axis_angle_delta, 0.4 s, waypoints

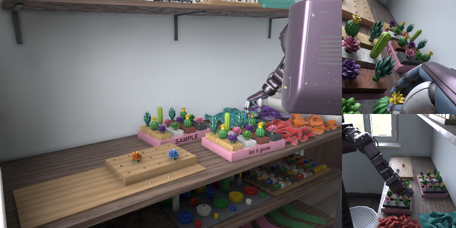R 177 -601 891, 9 8 -99, 99 8 9, 10, tips 13 29 104, 20 52 106, 5 52 105, -8 35 50, -18 34 45. Base. Camera 198 674 1227, 26 -93 -26, -96 -27 -2

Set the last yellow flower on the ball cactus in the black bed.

position: -0.1 0.1 -0.3; rotation: -0.84 0.53 -0.12 0.1; gripper: 0.0; thumb: 0.0 0.4 -0.1; index: 0.0 -0.3 -0.1; middle: 0.0 -0.2 -0.1; ring: 0.0 0.0 0.0; little: 0.0 -0.1 0.0
base: 0.0 0.0 0.0
